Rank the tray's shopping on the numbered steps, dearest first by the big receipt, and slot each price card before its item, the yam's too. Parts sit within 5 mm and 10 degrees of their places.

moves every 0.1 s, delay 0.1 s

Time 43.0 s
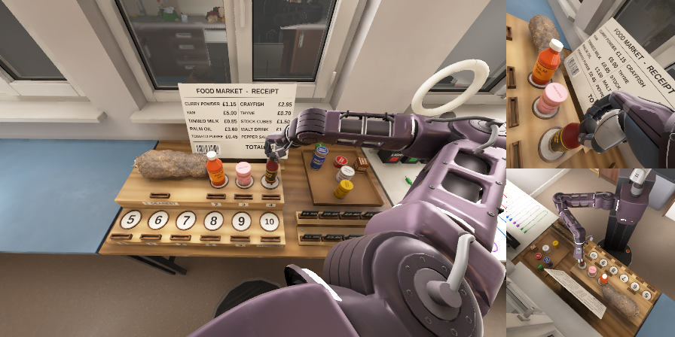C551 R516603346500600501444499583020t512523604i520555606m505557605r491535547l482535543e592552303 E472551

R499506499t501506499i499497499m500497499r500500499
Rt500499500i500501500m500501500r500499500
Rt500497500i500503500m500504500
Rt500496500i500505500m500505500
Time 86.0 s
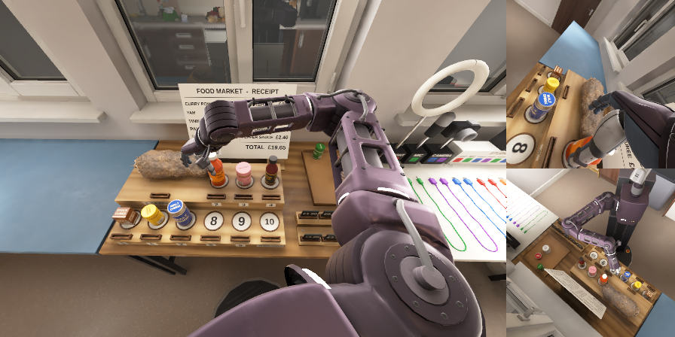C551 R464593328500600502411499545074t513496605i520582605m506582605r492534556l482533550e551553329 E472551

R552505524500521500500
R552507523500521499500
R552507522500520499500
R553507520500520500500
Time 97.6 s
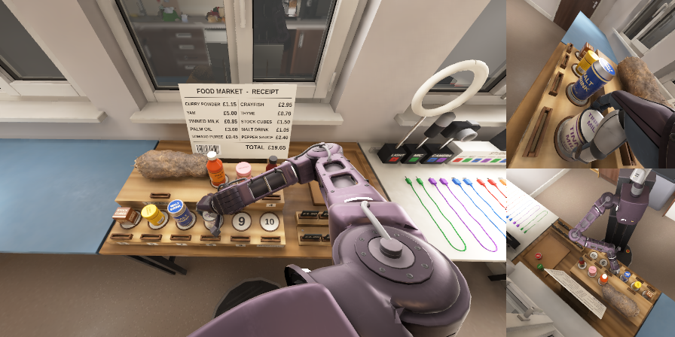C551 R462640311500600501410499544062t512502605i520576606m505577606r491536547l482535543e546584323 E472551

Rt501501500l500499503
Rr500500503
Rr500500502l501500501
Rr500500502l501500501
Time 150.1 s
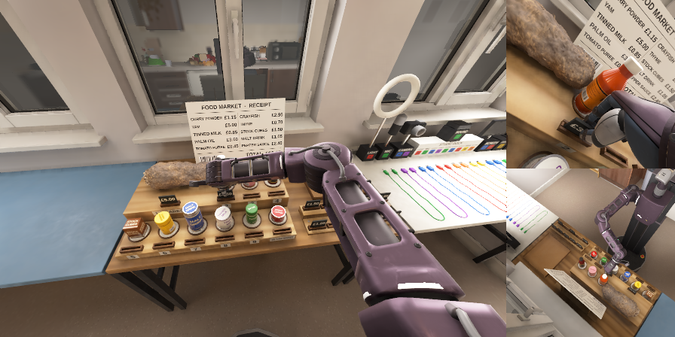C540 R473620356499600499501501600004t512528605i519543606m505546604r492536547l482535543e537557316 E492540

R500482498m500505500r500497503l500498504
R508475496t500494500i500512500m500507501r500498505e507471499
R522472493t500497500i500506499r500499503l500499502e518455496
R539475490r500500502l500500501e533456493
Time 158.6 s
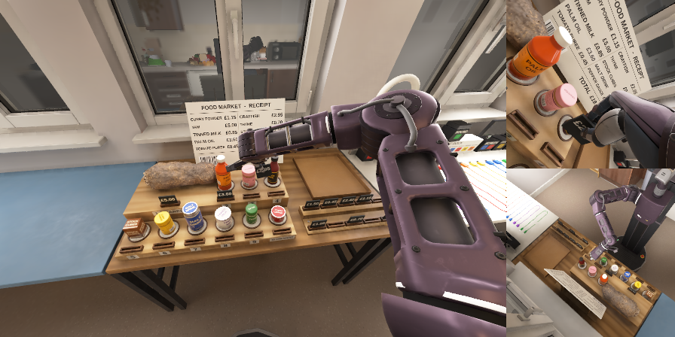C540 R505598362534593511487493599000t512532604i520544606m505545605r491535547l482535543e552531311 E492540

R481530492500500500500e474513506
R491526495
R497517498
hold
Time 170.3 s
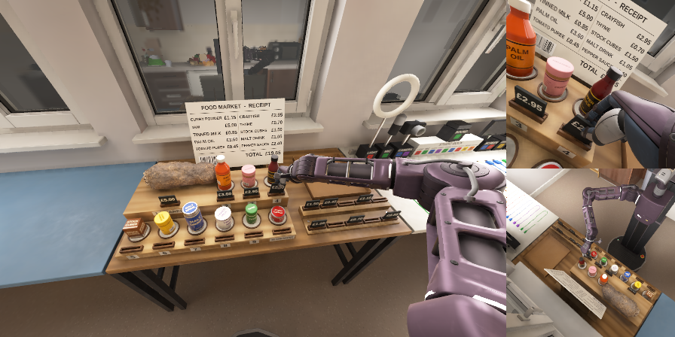C540 R524618362479598502493496600000t512532604i519544606m506546605r492534548l482534544e586555299 E492540

R495505499501500490500
R492506499502499488500
R494506498501500490500
R496504498501500494500
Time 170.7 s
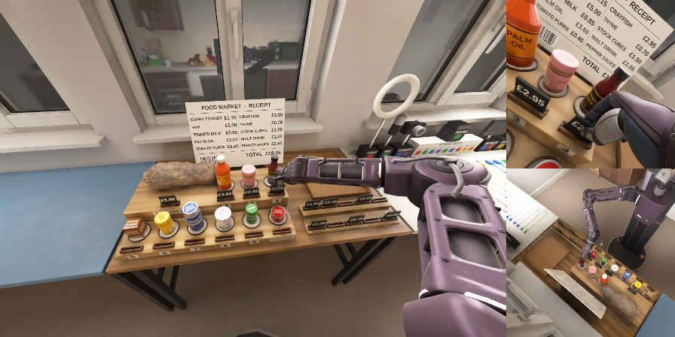C540 R523620362491600503492496600000t512532604i519545606m506546605r492534548l482534544e583555302 E492540

hold
R499501499
hold
hold
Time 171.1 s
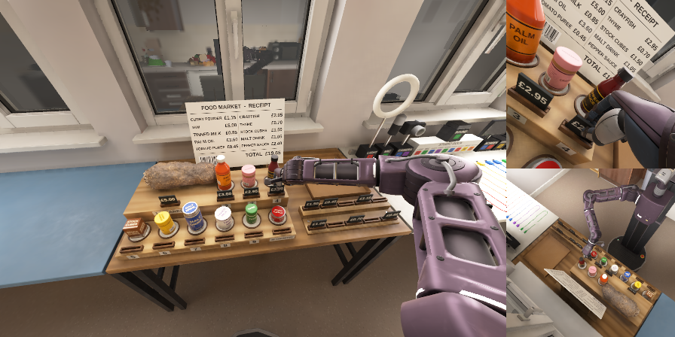C540 R523620362495600504492495600000t512532604i519544606m506545604r492534548l482534544e581555303 E492540

Rt501508498i500496499m499497499
R499500499t501500500i500499500m500499500
R499499499t500498500i500502500m500502500
R499497499t500496500i499504500m501504500
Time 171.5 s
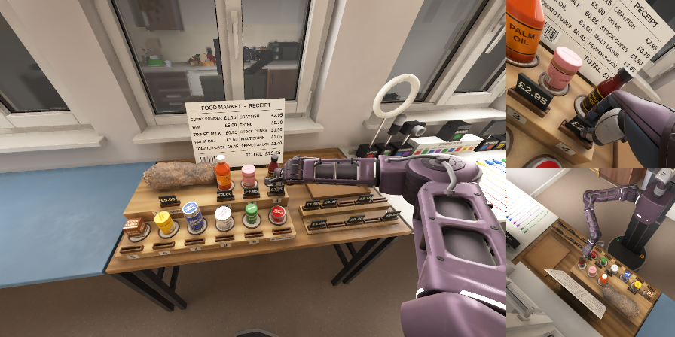C540 R523620362495600504492495600002t512531605i520545606m505546605r492534548l482534544e581555303 E492540

R500489499t500496500i500505500m500505500
R502479499i499504500e505487496
R512474497t500499500i500504500r500499502l500500501e511483491
R525475495t500496499i500506499m500504500r500499505l500499504
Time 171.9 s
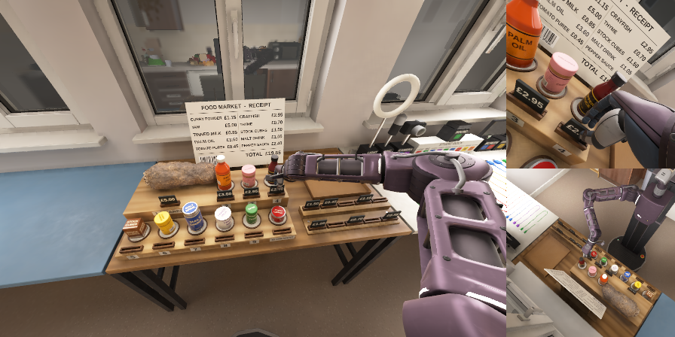C540 R523615362494600504492495600011t512527605i519550606m506551605r492534548l482534544e582553302 E492540

R541482493i501506499m500505500
R551490492t501496500
R555498491500500499500r500500502
R555502492500499499500r500500502l500500501
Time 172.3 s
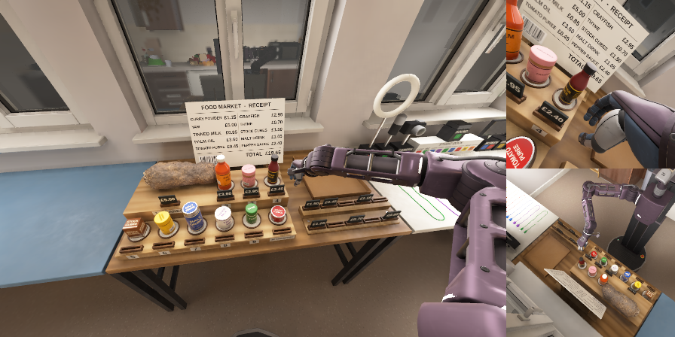C540 R540609360494600504492495600020t512523604i520556605m506555605r492533553l482533548e593549293 E492540

R555505492500499499500l500500501e527504466
R556507491501499499500l501500501
R556508491r500501501l501500501
R556510491501499499500l500500501
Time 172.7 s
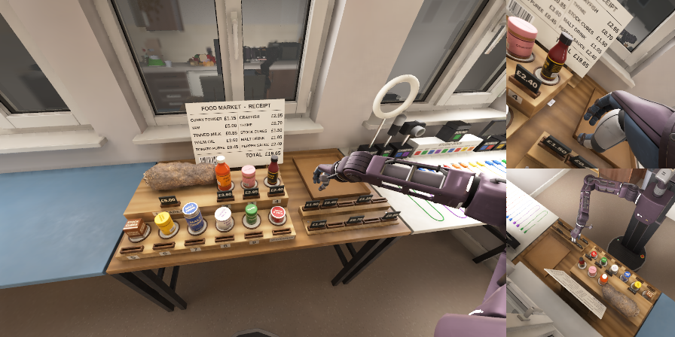C540 R562612357495600505491495599021t513522605i520556605m506556605r492533554l482533549e604552280 E492540

R555509492l500500501
R555510492500499498500
R555510492
R555510491
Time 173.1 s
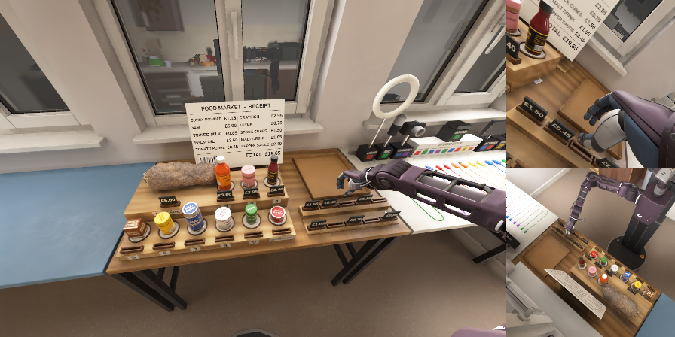C540 R584616354497600505490494599021t513522605i520556605m506556605r492534555l482533550e610555268 E492540

R554510491501499499500
R554510492
R555512492501499498500
R554512492
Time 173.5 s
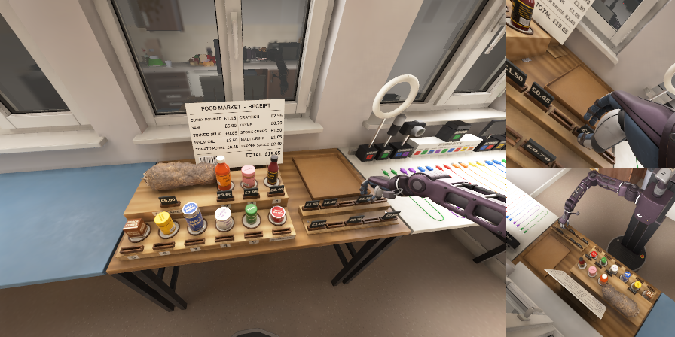C540 R606620351497600506489494599021t513522605i520556605m506556605r492534555l482533550e612557262 E492540

R554513492501499498500
R552513493
R546514493
R537513495
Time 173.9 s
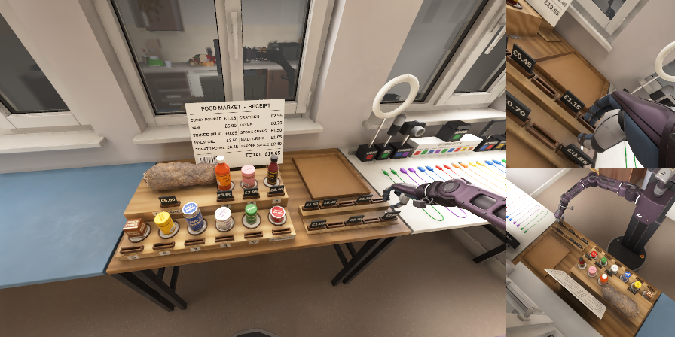C540 R628626348499600507488493599021t513522605i520556605m506556605r492534555l482533550e611559263 E492540

R524513497
R512513498
R504509499
R500503499
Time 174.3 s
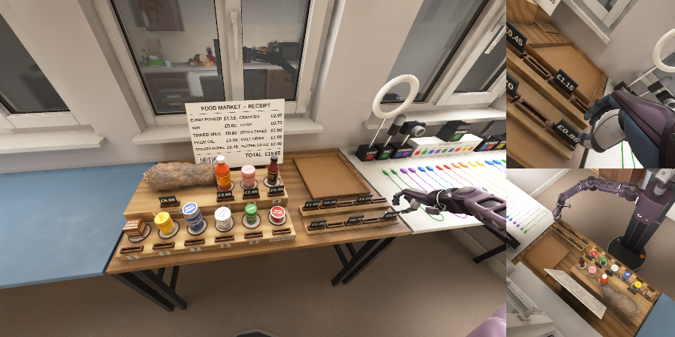C540 R637632346499600507488493599021t513522605i520556605m506556605r492534555l482533550e609564269 E492540

hold
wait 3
R498499500
hold
hold
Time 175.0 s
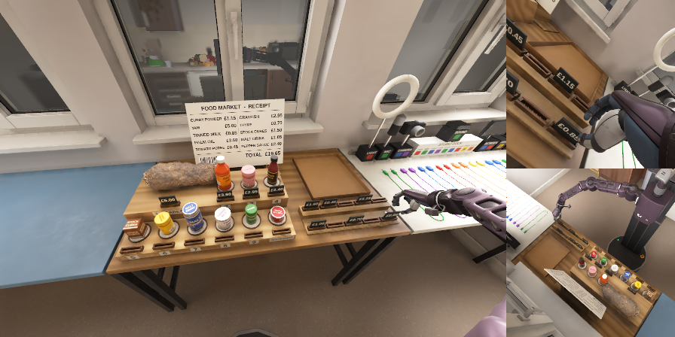C540 R637632346499600507488493599021t513522605i520556605m506556605r492534555l482533550e608564270 E492540

R498508499
R498517499t500505500i500496500m500496500
R498521499
R499517500t500505500m500496500e494516505
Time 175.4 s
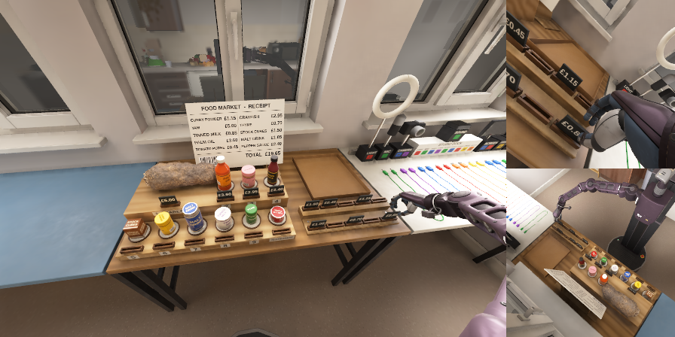C540 R637636346499600507488493599018t513524605i520555605m506554605r492534555l482533550e608566271 E492540

R498510499t500505500i500496500m500496500
Rt500505500i500496500m500496500
Rt500505500i500496500m500496500
Rt500505500i500496500m500495500
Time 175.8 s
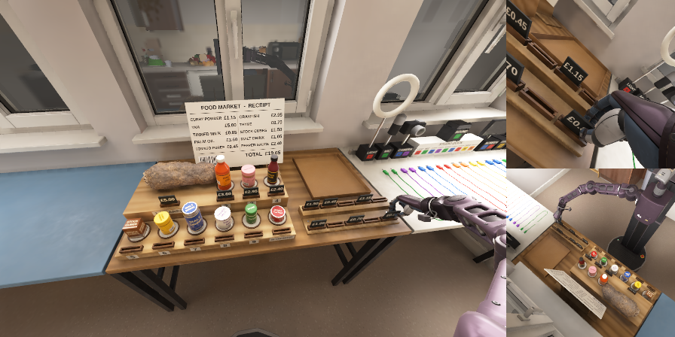C540 R637640346499600507488493599007t513530605i520550605m506549605r492534555l482533550e606570272 E492540

Rt500505500i500496500m500495500
Rt499500500i500496500m499500500
Rt500503499i500499500m499499499
R499493500t500510497i499498499m499496498r500500499
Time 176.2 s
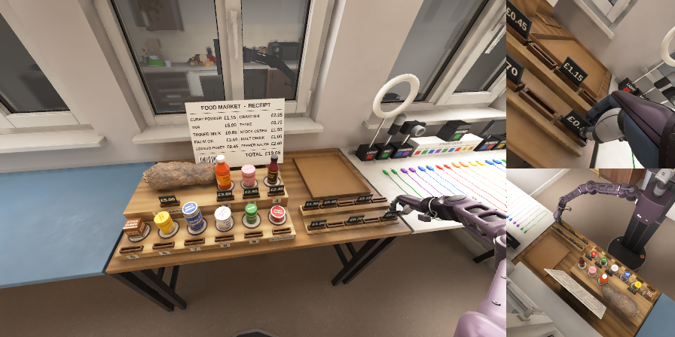C540 R637640346499600507488493599003t513531605i520547606m505547606r492534555l482533550e606570272 E492540

R499482500t501516494i498496498m500493497r500500497l500500498
R492471499t502517493i498493497m500492496l501500498
R479465496
R464466494i499492497r500500498l501501498
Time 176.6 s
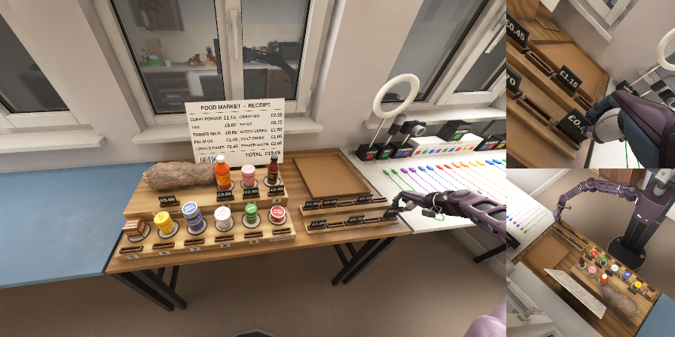C540 R635632346499600507488493599000t513534604i519547605m506547605r492534553l482533548e608566269 E492540

R452473492t501515494r500500498l500500498
R443481491500500501500r500500498l500500498
R439487491500500502500
R438491492r500500498l500500498
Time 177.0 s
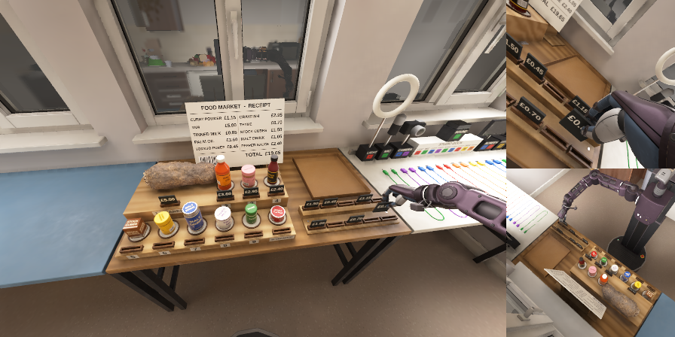C540 R617623343499600507488493599000t513534604i520547605m506547605r492534551l482533546e613559256 E492540

R438494491499500502500
R438495491499500503500
R438496491r499501498l500501499
R438497491500500503500
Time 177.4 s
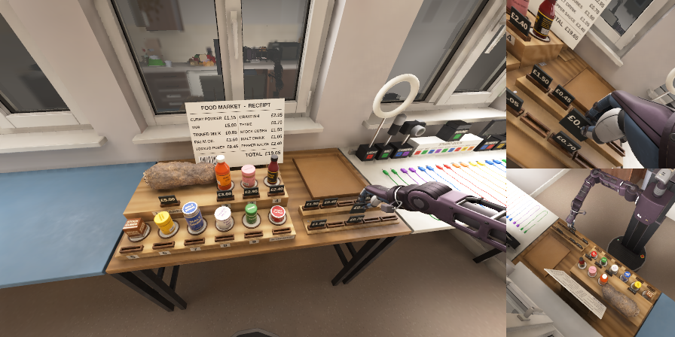C540 R593620340496600507488493599000t513534604i520547605m506547605r492534549l482533544e614558252 E492540

R438498491500500503500
R438498492499500503500
R439498492499500502500
R439499492499500502500
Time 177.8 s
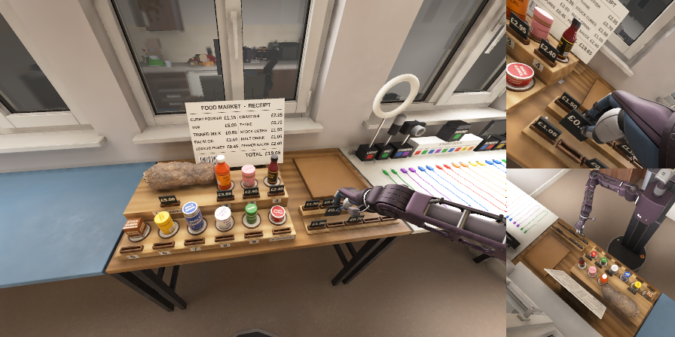C540 R569619337493600506488493599000t513534604i520547605m506547605r491535548l482534544e613559257 E492540

R439499491500500503500
R439498491500500503500
R438498491500499503500
R438498491e474509545
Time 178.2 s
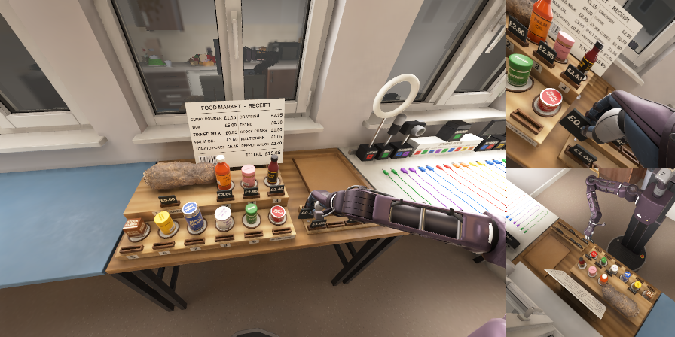C540 R545619333490599506488493599000t513534604i520547605m506547605r491535548l482534544e609562269 E492540

R439498492499500502500e470506547
R439498491499500502500e463506548
R439499491500500502500e460511545
R439500491500500502500e454508544
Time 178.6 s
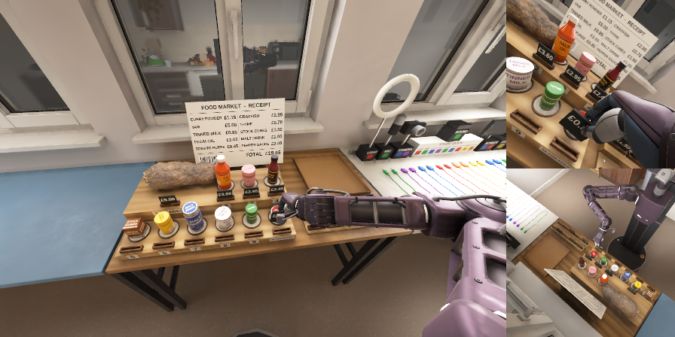C540 R521618330487599505488493599000t513534604i520547605m506547605r491535548l482534544e597565288 E492540

R439501491500500503500e447498543
R439502491e440486542
R440503491500500501500e435482537
R444507491e435480530
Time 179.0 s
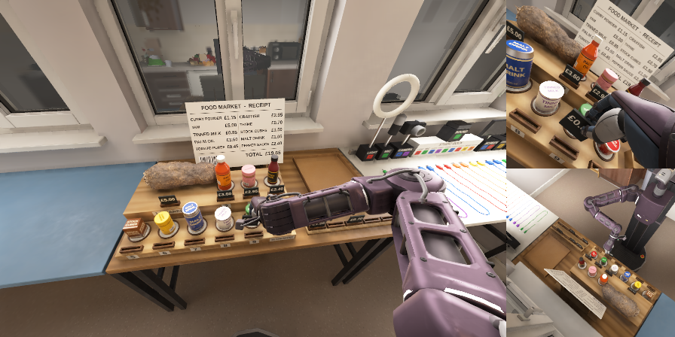C540 R497619327484599505489493599000t513534604i520547605m506547605r491535548l482534544e577565305 E492540

R450511491e439486521
R463515493e451489513
R478516496e469492507
R491514498e484496503
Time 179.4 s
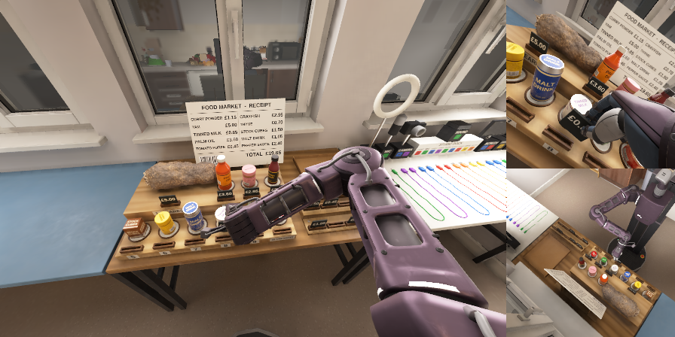C540 R480624324484599505489493599000t513534604i520547605m506547605r491535548l482534544e553559315 E492540

R497507499e495500501
Re498501500
hold
hold
